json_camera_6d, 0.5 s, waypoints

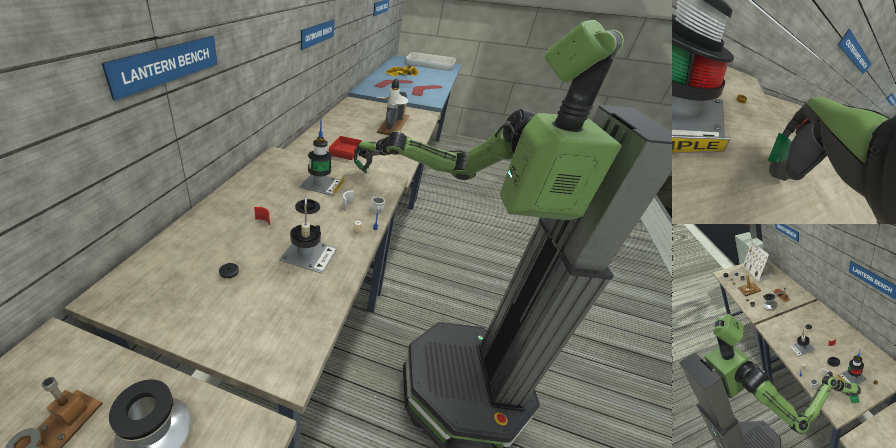R 101 -256 1556, -30 62 73, -52 -74 42, 30, tips 15 16 124, 15 77 125, 6 45 63, -10 42 56. Base. Camera 778, 5 -80 -59
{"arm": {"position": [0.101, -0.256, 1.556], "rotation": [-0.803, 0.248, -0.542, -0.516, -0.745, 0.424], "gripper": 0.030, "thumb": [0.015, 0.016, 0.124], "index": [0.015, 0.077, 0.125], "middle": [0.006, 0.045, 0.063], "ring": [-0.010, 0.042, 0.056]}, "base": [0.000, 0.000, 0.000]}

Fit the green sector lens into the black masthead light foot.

{"arm": {"position": [0.097, -0.261, 1.551], "rotation": [-0.796, -0.099, -0.597, -0.305, -0.787, 0.537], "gripper": 0.014, "thumb": [0.016, 0.025, 0.123], "index": [0.016, 0.068, 0.124], "middle": [0.006, 0.044, 0.063], "ring": [-0.010, 0.041, 0.057]}, "base": [0.000, 0.000, 0.000]}
